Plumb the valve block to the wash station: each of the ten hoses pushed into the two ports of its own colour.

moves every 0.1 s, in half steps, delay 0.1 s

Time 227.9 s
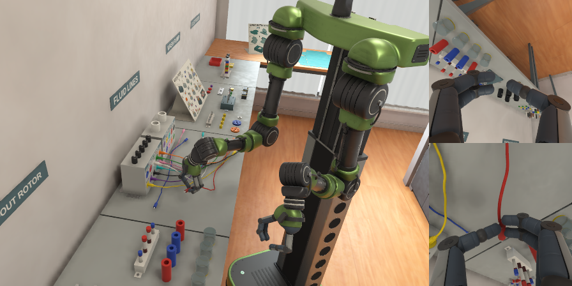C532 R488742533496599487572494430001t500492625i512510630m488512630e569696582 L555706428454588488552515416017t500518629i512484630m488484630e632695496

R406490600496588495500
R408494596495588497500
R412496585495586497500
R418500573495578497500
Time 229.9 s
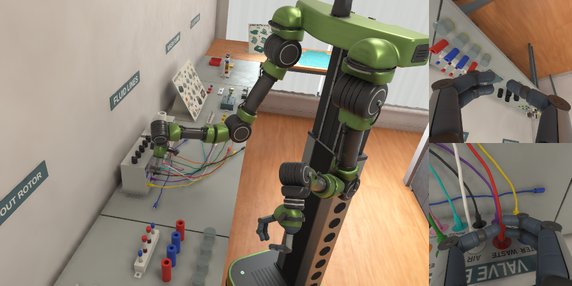C532 R452740559489599487489486402001t500492625i512510630m488512630e539688576 L555706428454588488552515416017t500518629i512484630m488484630e632695496

R462496507499502496500
R458496508499502496500
R459496507
R471498505
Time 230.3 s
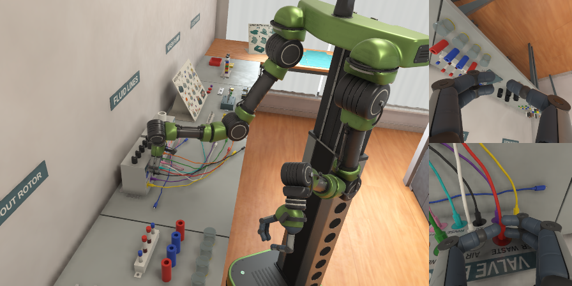C532 R450740559491599487488486402001t500492625i512510630m488512630e534686575 L556706428454588488552515416017t500518629i512484630m488484630e632695496

R482498504500500503500
R493498501499500506500
R500498500501498507500
R507498499
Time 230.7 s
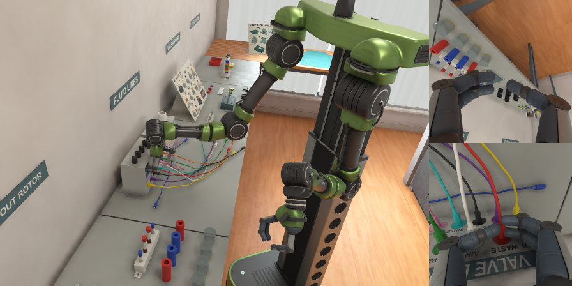C532 R450740559492599487488486402001t500492626i512509629m488512631e534686575 L556706428454588488552516416017t500518629i512484630m488484630e632695496

hold
hold
R506498501
hold
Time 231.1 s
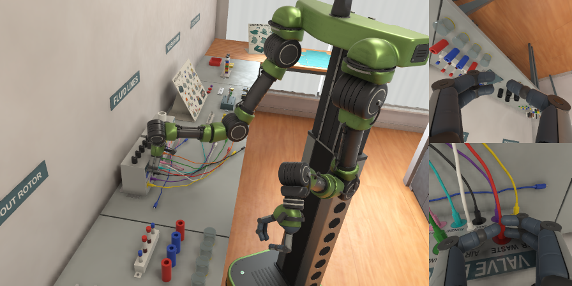C532 R450740559490599487488486402001t500492626i512509629m488512631e536687575 L555706429454588488552515416017t500518629i512484630m488484630e631695496

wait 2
Rt500517488i500485491m500483489
Rt500507495i500493496m500491494
Rt500495502i500503500m500501499
Rt500491504i500507501m500505500
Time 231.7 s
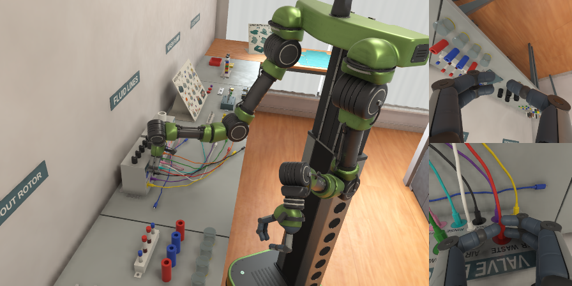C532 R450740559490599487489486402002t500491626i512509630m488512631e536687575 L555706429454588488552515416017t500518629i512484630m488484630e632695496

Rt500490504i500508501m500506500
Rt500492503m500505500
Rt500497501i500502501m500502500
hold
